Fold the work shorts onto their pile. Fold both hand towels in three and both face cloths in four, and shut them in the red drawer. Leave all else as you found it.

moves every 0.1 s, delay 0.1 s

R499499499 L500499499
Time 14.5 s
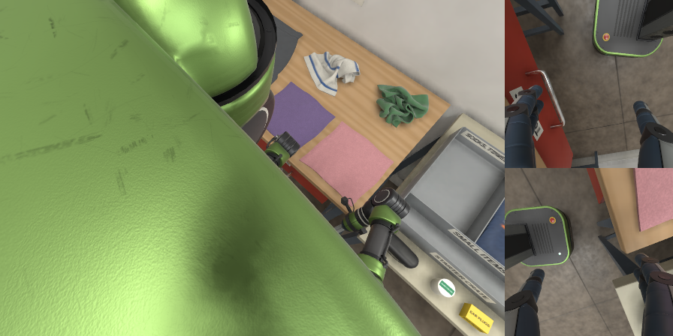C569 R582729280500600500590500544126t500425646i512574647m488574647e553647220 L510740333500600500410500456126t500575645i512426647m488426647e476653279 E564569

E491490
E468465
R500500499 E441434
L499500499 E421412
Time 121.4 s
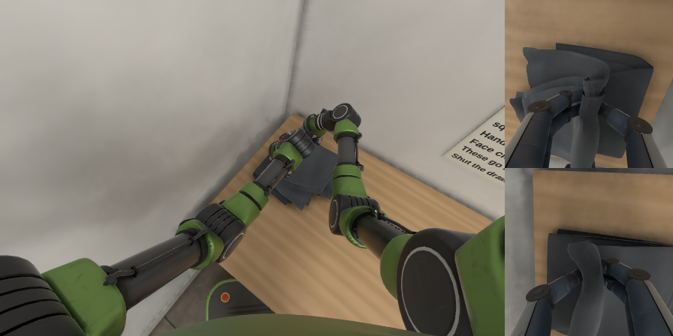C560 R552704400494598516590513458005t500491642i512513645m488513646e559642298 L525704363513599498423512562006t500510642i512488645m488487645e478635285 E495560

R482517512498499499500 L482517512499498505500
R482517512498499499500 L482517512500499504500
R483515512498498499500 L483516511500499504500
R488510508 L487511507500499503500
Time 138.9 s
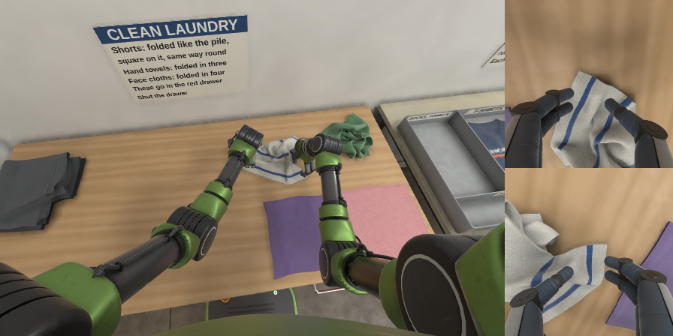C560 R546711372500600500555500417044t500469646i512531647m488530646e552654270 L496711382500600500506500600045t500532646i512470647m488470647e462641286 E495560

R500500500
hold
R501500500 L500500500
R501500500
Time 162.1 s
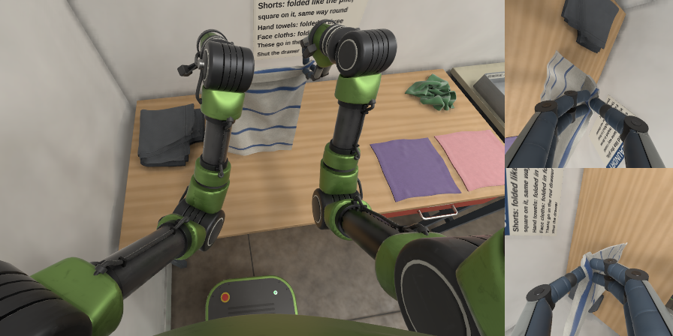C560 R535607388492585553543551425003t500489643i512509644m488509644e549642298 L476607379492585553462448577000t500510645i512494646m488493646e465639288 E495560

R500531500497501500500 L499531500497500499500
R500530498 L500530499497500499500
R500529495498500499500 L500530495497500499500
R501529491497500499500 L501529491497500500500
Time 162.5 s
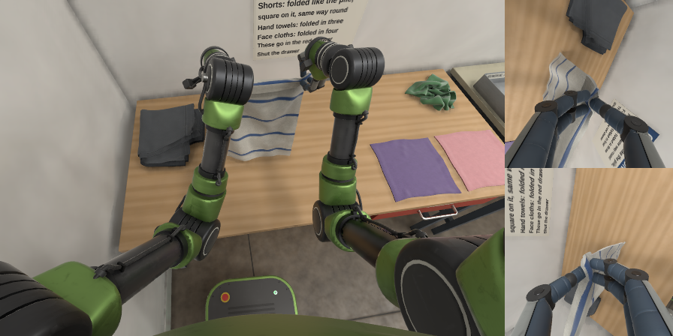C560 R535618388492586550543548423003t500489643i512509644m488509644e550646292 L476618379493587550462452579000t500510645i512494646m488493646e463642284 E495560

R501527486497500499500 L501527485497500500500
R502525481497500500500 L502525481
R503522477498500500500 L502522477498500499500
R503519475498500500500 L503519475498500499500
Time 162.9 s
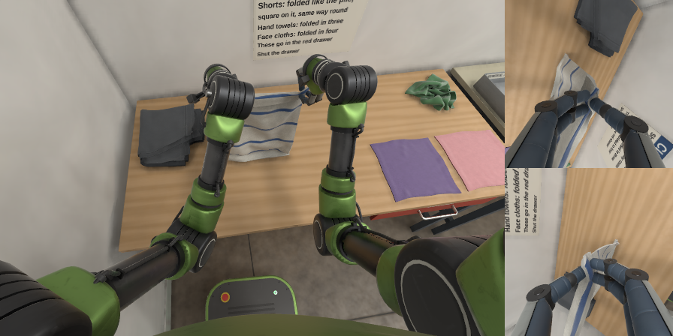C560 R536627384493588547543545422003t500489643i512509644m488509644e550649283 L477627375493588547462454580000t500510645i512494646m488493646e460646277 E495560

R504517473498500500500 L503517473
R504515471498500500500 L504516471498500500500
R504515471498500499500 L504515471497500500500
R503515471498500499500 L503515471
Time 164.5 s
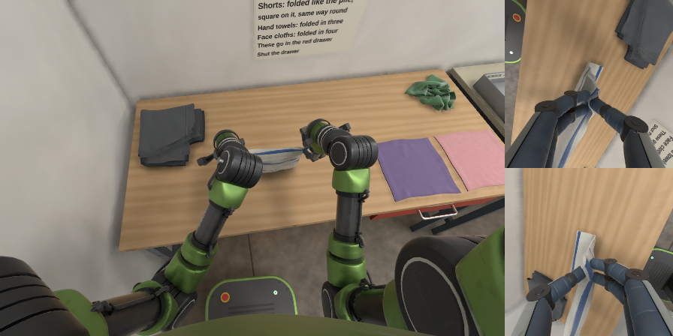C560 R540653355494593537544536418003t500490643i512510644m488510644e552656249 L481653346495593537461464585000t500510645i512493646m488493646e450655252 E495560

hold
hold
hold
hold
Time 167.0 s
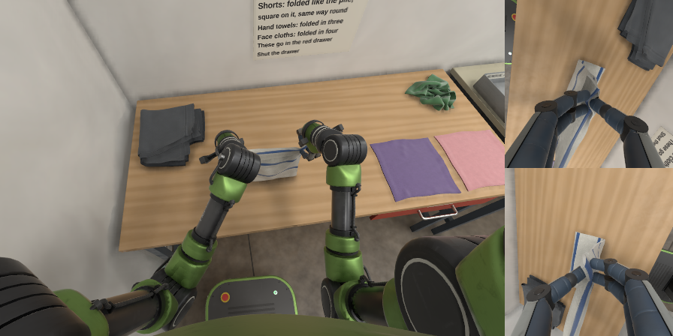C560 R539663362495594534544533416003t500490643i512510644m488510645e552656252 L480663353495594534461467586000t500510645i512493646m488493646e450655253 E495560

R497521518498500499500 L496520518497500500500
R497520519497500499500 L496520519497500499500
R497519520497500499500 L496520519497500499500
R497519520497500500500 L496520520497500499500
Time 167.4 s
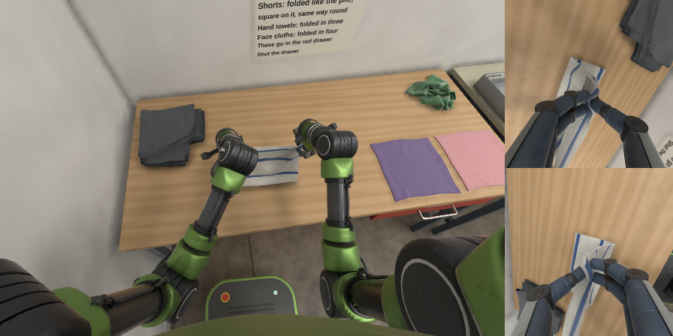C560 R538670369496595531544529415003t500490643i512510644m488510645e552656257 L479670360495595530461470587000t500510645i512493646m488493646e451654257 E495560

R496519520497500500500 L496519520
R496519520 L496518520498500500500
R497518520498500499500 L496519520497500500500
R497519520497500499500 L496519520497500499500
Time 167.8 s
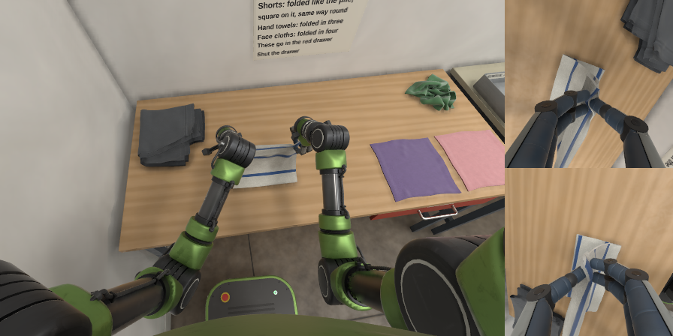C560 R537677376496596528544526414003t500490643i512510644m488510645e551655263 L478676367495596527461473588000t500510645i512493646m488493646e452653261 E495560

R497519520497500499500 L496519520497500499500
R496519520497500500500 L496519520498500499500
R496519520498500500500 L496519520498499500500
R497519520498500500500 L496519520498500500500
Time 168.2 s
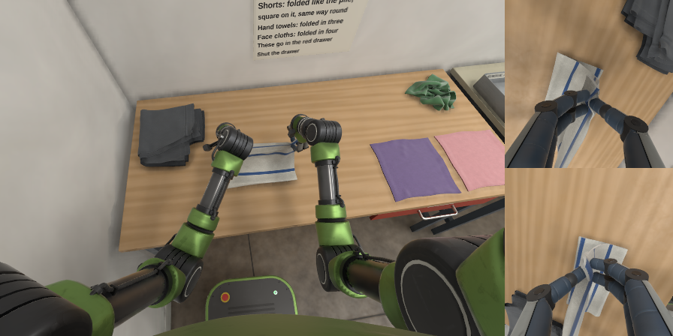C560 R536683383497597524544523413003t500490643i512510644m488510645e551654270 L477683374496597524460477589000t500510645i512493646m488493646e454651267 E495560

R497519519498500500500 L496519519498500500500
R497519520498500500500 L496519519498500499500
R497519519498501499500 L496520519498500499500
R497519520498501499500 L496520519498500499500
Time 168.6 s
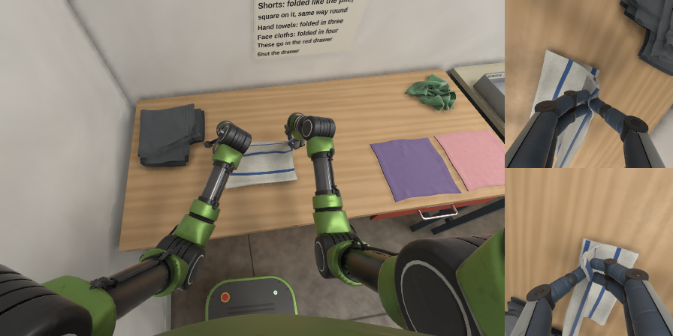C560 R535690390497598521544520413003t500490643i512510644m488510645e550652277 L476690380497598521460480589000t500510645i512493646m488493646e455649272 E495560

R497519519498500499500 L496520519498500500500
R497520519498500500500 L496519520498500500500
R497518518498500500500 L496518518498500500500
R498513513 L497512513
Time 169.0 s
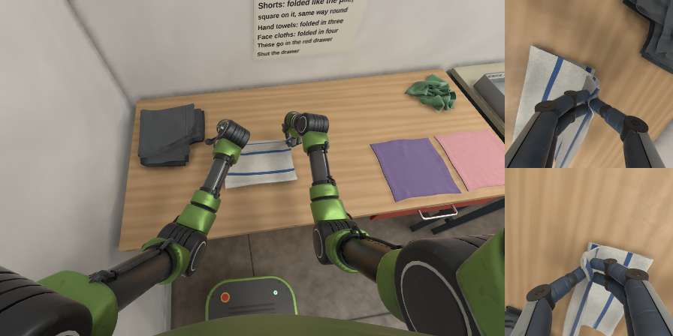C560 R534697396497598518544517412003t500490643i512510644m488510645e549649284 L475697387497598518460482590000t500509645i512493646m488493646e456646279 E495560

L498506506
hold
hold
hold
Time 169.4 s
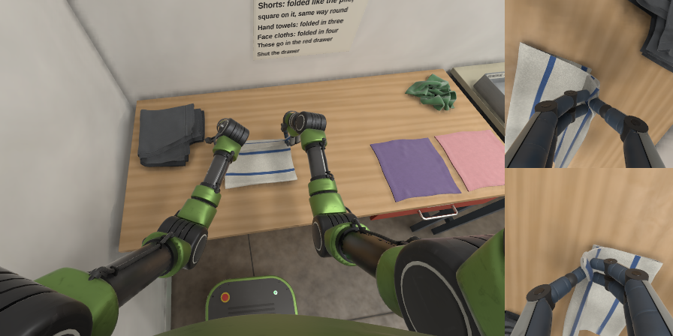C560 R534699398498598517544517412003t500490643i512510644m488510645e549648286 L475699389497598518460483590000t500509645i512493646m488493646e456645281 E495560

hold
R500486500502500500500 L500486500501500500500
R500472501503500500500 L500472501503500500500
R499461501505500501500 L499461502504500500500
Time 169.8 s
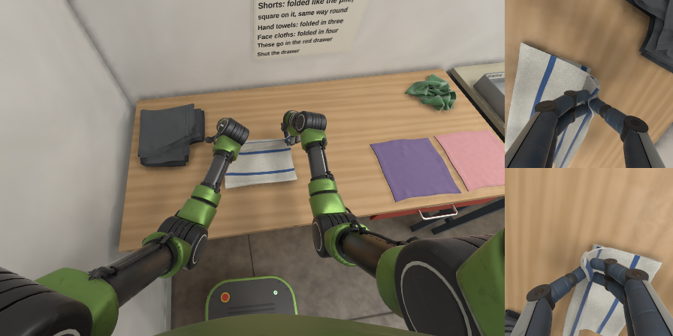C560 R534695398497598519544518412003t500490643i512510644m488510645e549648285 L475695389497598519460482590000t500509645i512493646m488493646e456645280 E495560

R499458502505500501500 L499459502505500501500
R498457503505500501500 L498458504505499501500
R498458505505500501500 L499459505505500501500
R498459506505500501500 L498459507505500501500
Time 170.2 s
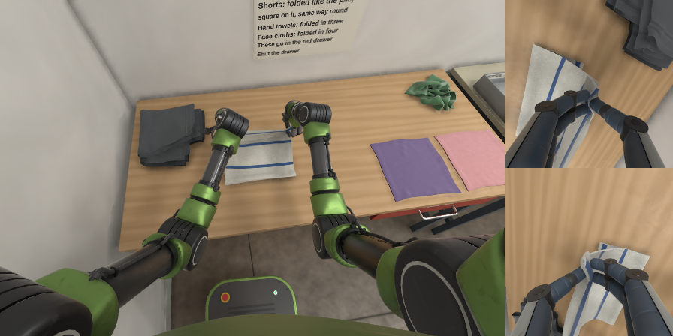C560 R534682400496597525544524414003t500490643i512510644m488510645e549648286 L475682391496597524460476589000t500510645i512493646m488493646e456645281 E495560

R498459507505500501500 L498460507505500501500
R498459507505500501500 L498459508505500500500
R498459508505500501500 L498459508505500500500
R498460509505500500500 L498460509505500501500
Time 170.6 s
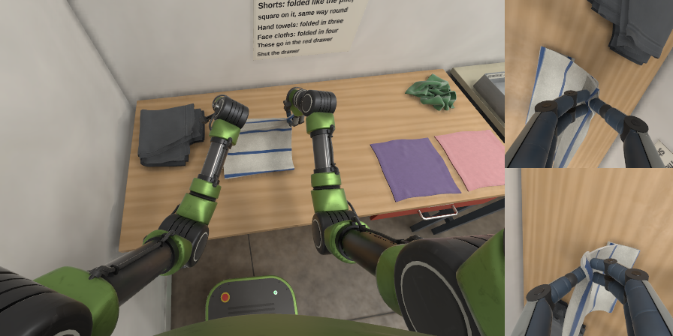C560 R533668403495595530544529415003t500490643i512510644m488510645e549647288 L474668394496595530461471587000t500510645i512493646m488493646e457644283 E495560

R498461511505500500500 L498461511505500501500
R498462513504500500500 L497462514505500501500
R497461515504500501500 L497462515505499501500
R497461516504500501500 L496462516504499501500
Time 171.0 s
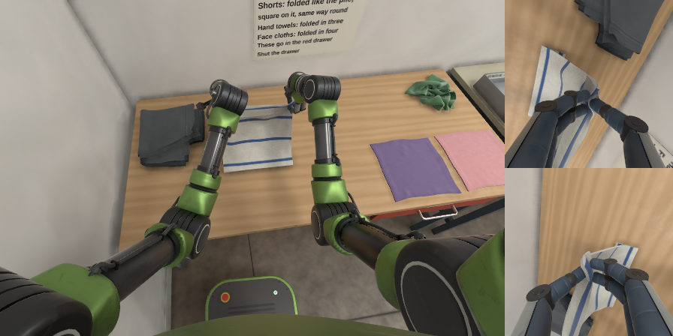C560 R532655407495594535544534417003t500490643i512510644m488510645e549644294 L473656399495593535461466585000t500510645i512493646m488493646e458641287 E495560

R497461517505500501500 L497462517504500501500
R497462518505500501500 L497462518504500500500
R497462517505500501500 L497462517505500500500
R497462517505500501500 L496462517505500500500
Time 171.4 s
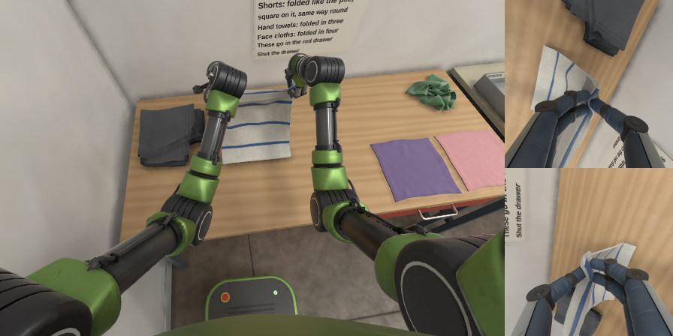C560 R531643414494591540543538419003t500490643i512510644m488510644e548640301 L472643405494592539461462584000t500510645i512493646m488493646e459636294 E495560

R497462517505500500500 L496462517505500501500
R497462517504500500500 L496462517505500501500
R496462517504500500500 L496462517504500501500
R496462518504500501500 L496463518504500501500
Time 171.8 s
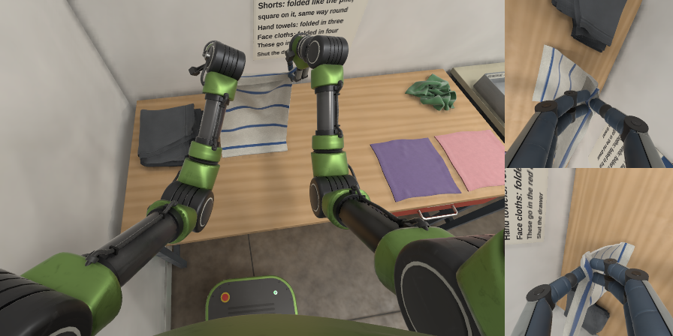C560 R530630420494589544543542420003t500490643i512510644m488509644e547634308 L471631411493590544461457582000t500510645i512493646m488493646e460631300 E495560

R496463518504500501500 L496463518504500500500
R497463518504500501500 L496463518505500500500
R497465517504500500500 L496465517
R498474511504500500500 L497475512503500501500
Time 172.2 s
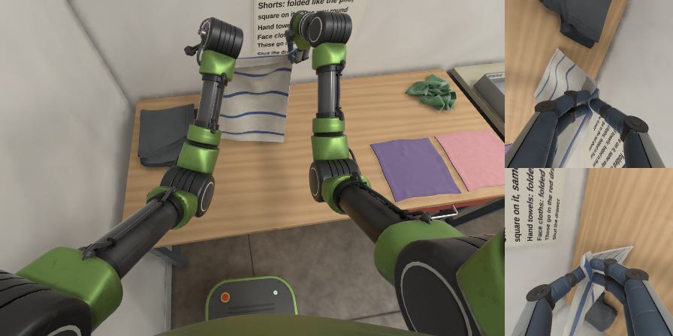C560 R529618426493587548543546422003t500489643i512510644m488509644e547628315 L470619418493588548461453580000t500510645i512494646m488493646e461624306 E495560

hold
L499495500
hold
hold
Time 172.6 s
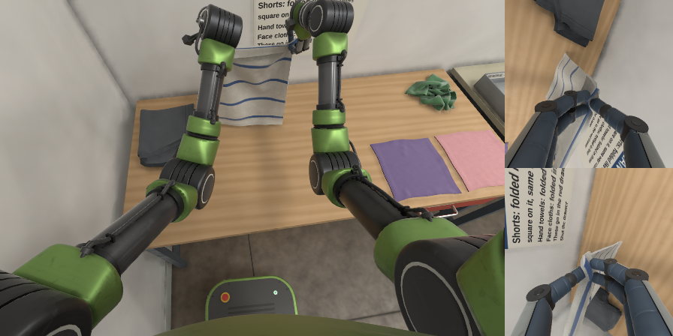C560 R529615428493586550543548423003t500489643i512510644m488509644e546626317 L470615419492587549462452579000t500510645i512494646m488493646e462622308 E495560

hold
R499499499 L499499499
hold
hold
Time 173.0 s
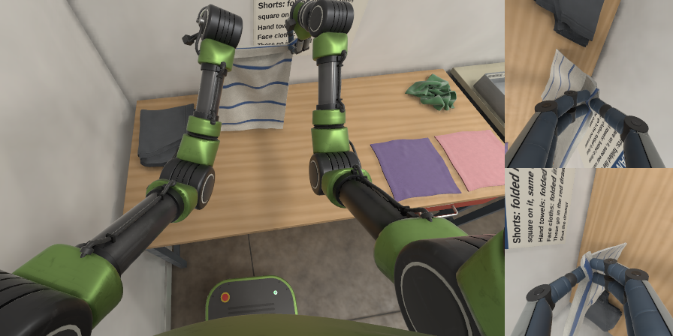C560 R529615428493586550543548423003t500489643i512510644m488509644e546626317 L470615419492587549462452579000t500510645i512494646m488493646e462622308 E495560

hold
hold
hold
hold
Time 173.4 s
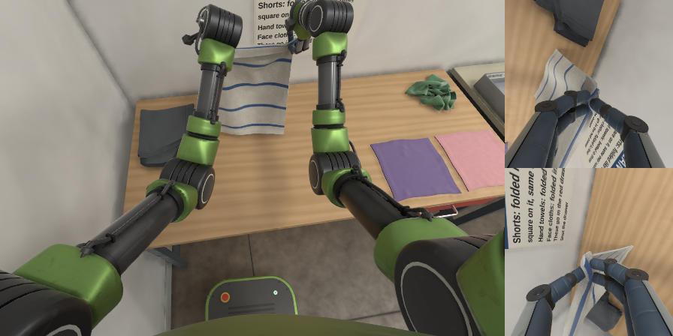C560 R529615428493586550543548423003t500489643i512510644m488509644e546626317 L470615419492587549462452579000t500510645i512494646m488493646e462622308 E495560

hold
hold
hold
hold
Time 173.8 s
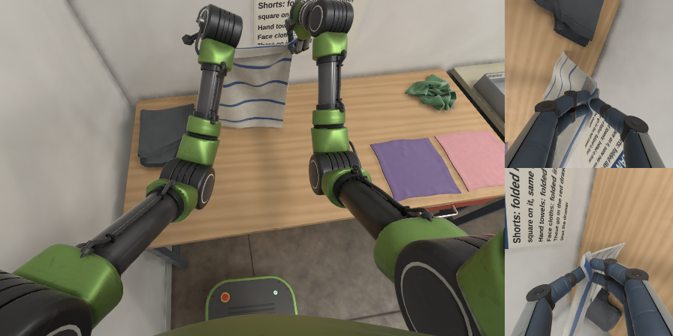C560 R529615428493586550543548423003t500489643i512510644m488509644e546626317 L470615419492587549462452579000t500510645i512494646m488493646e462622308 E495560

hold
hold
hold
hold
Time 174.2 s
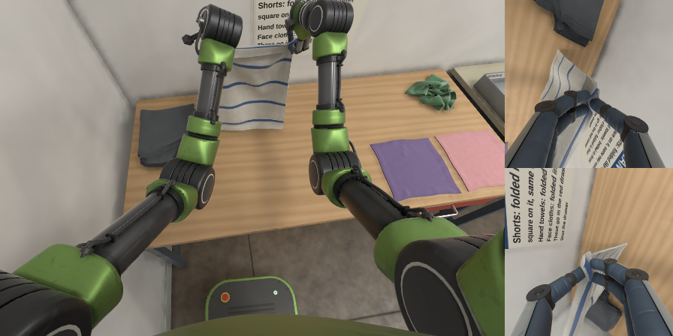C560 R529615428493586550543548423003t500489643i512510644m488509644e546626317 L470615419492587549462452579000t500510645i512494646m488493646e462622308 E495560

hold
hold
hold
hold
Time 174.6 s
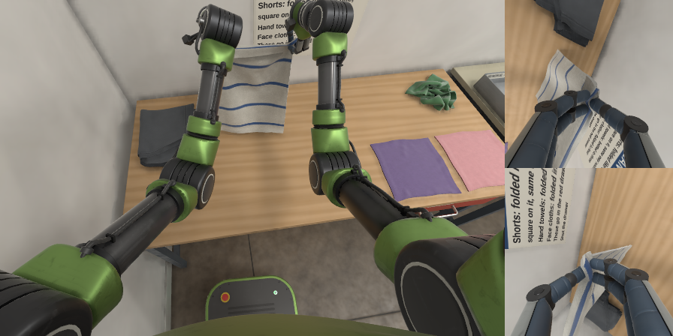C560 R529615428493586550543548423003t500489643i512510644m488509644e546626317 L470615419492587549462452579000t500510645i512494646m488493646e462622308 E495560

hold
hold
hold
hold
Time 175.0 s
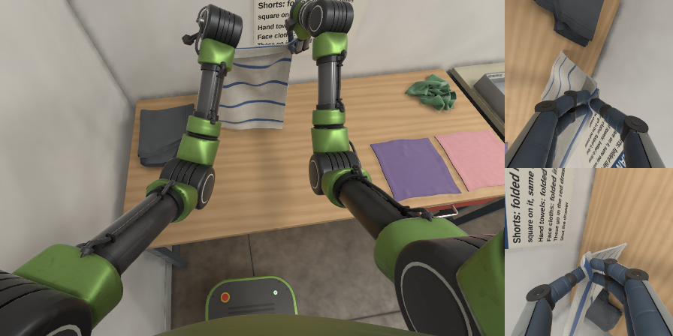C560 R529615428493586550543548423003t500489643i512510644m488509644e546626317 L470615419492587549462452579000t500510645i512494646m488493646e462622308 E495560

hold
hold
hold
hold
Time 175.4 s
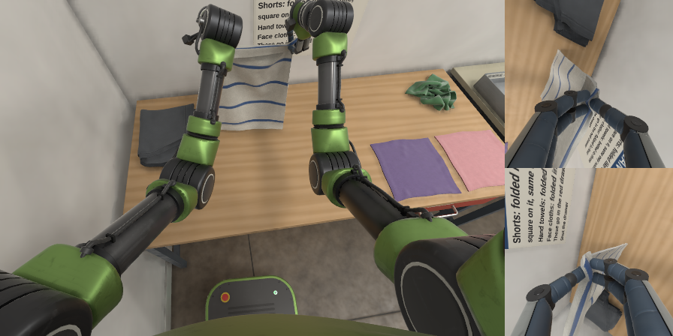C560 R529615428493586550543548423003t500489643i512510644m488509644e546626317 L470615419492587549462452579000t500510645i512494646m488493646e462622308 E495560

hold
hold
hold
hold
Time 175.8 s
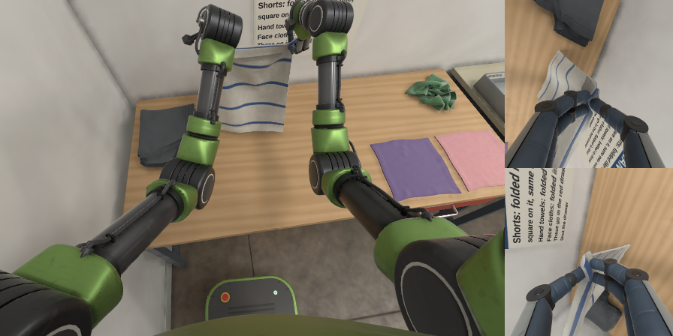C560 R529615428493586550543548423003t500489643i512510644m488509644e546626317 L470615419492587549462452579000t500510645i512494646m488493646e462622308 E495560

hold
hold
hold
hold
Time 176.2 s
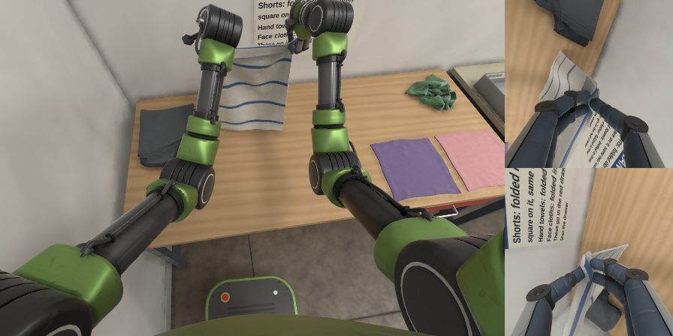C560 R529615428493586550543548423003t500489643i512510644m488509644e546626317 L470615419492587549462452579000t500510645i512494646m488493646e462622308 E495560

hold
hold
hold
hold
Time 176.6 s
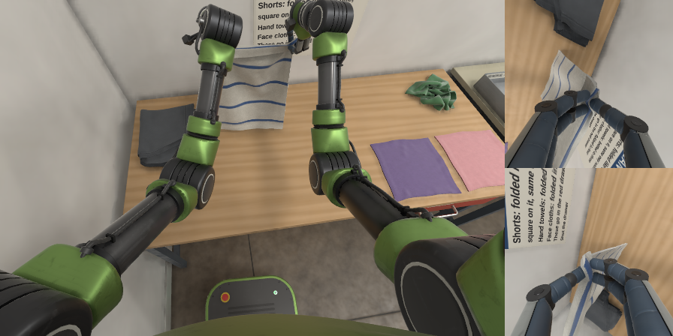C560 R529615428493586550543548423003t500489643i512510644m488509644e546626317 L470615419492587549462452579000t500510645i512494646m488493646e462622308 E495560

hold
hold
hold
hold
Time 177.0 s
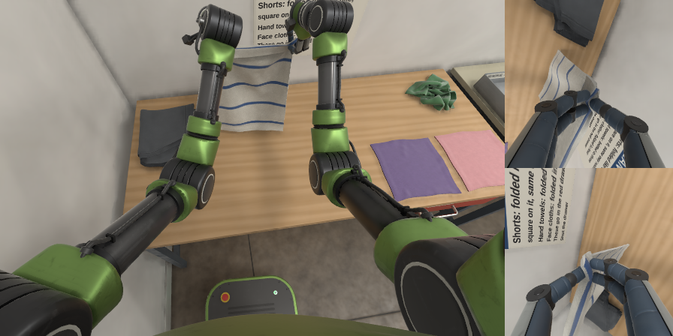C560 R529615428493586550543548423003t500489643i512510644m488509644e546626317 L470615419492587549462452579000t500510645i512494646m488493646e462622308 E495560

R499505499 L500504498
R499511499 L500510498
R499516499499500501500 L500515498
R499516499 L499516498
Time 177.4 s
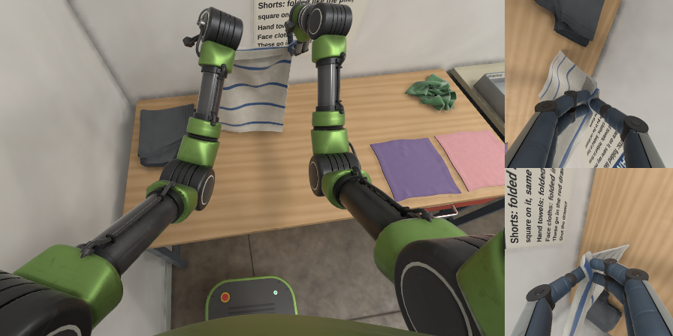C560 R529618428493587550543548423003t500489643i512510644m488509644e546627316 L470618419492587549462452579000t500510645i512494646m488493646e461624307 E495560

R500515499 L499515498
R500514492 L500514492
R505518461499500499500 L506517461499500499500
R511522424497500499500 L512522424497500499500
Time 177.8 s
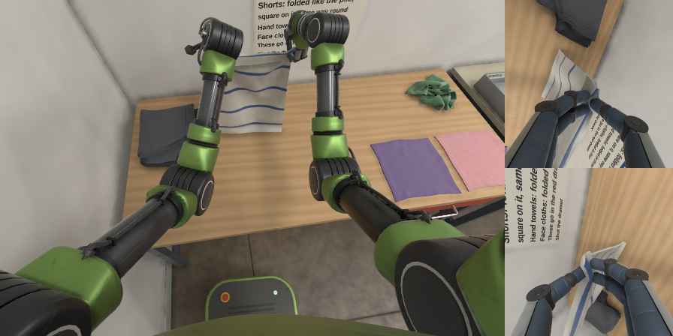C560 R529624425492587549543547423003t500489643i512510644m488509644e547631311 L471624416492587549462452579000t500510645i512494646m488493646e461628303 E495560

R516526395495500499500 L516526395495500499500
R517526382494500499500 L517527382494500499500
R517527381494500499500 L517528381494500499500
R516528387493500499500 L516529387493500499500
